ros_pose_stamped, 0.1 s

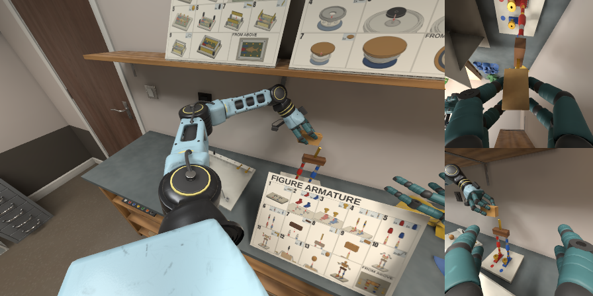R 643 164 337, 21 97 -8, 98 -21 0, 112, tips 19 -66 131, 19 66 131, -19 66 131, -19 -66 131. L 562 455 317, 61 -44 -66, 55 84 -5, 21, tips 19 16 131, 19 -21 131, -19 -20 131, -19 18 130. Base. Head 72 38. Camera 81 85 653, 23 75 -62, 95 -30 0
right_pose: {position: {x: 0.6430, y: 0.1638, z: 0.3370}, orientation: {x: -0.573, y: -0.461, z: -0.526, w: 0.428}}
right_gripper: {position: 0.1117}
right_thumb: {thumb_x: 0.0186, thumb_y: -0.0660, thumb_z: 0.1311}
right_index: {index_x: 0.0186, index_y: 0.0659, index_z: 0.1311}
right_middle: {middle_x: -0.0186, middle_y: 0.0658, middle_z: 0.1312}
right_ring: {ring_x: -0.0186, ring_y: -0.0659, ring_z: 0.1311}
left_pose: {position: {x: 0.5623, y: 0.4547, z: 0.3168}, orientation: {x: 0.251, y: 0.877, z: -0.138, w: 0.386}}
left_gripper: {position: 0.0212}
left_thumb: {thumb_x: 0.0187, thumb_y: 0.0163, thumb_z: 0.1305}
left_index: {index_x: 0.0186, index_y: -0.0211, index_z: 0.1310}
left_middle: {middle_x: -0.0186, middle_y: -0.0199, middle_z: 0.1310}
left_ring: {ring_x: -0.0186, ring_y: 0.0176, ring_z: 0.1304}
base: {forward: 0.0000, left: 0.0000, turn_left: 0.000}
head: {pan: 1.264, tilt: 0.668}

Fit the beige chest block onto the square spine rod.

right_pose: {position: {x: 0.6427, y: 0.1638, z: 0.3370}, orientation: {x: -0.572, y: -0.462, z: -0.526, w: 0.428}}
right_thumb: {thumb_x: 0.0186, thumb_y: -0.0658, thumb_z: 0.1312}
right_index: {index_x: 0.0186, index_y: 0.0657, index_z: 0.1312}
right_middle: {middle_x: -0.0186, middle_y: 0.0657, middle_z: 0.1312}
right_ring: {ring_x: -0.0186, ring_y: -0.0657, ring_z: 0.1312}
left_pose: {position: {x: 0.5974, y: 0.4271, z: 0.3222}, orientation: {x: 0.281, y: 0.855, z: -0.136, w: 0.413}}
left_gripper: {position: 0.0066}
left_thumb: {thumb_x: 0.0187, thumb_y: -0.0067, thumb_z: 0.1195}
left_index: {index_x: 0.0186, index_y: 0.0155, index_z: 0.1111}
left_middle: {middle_x: -0.0186, middle_y: 0.0162, middle_z: 0.1104}
left_ring: {ring_x: -0.0186, ring_y: -0.0153, ring_z: 0.1120}
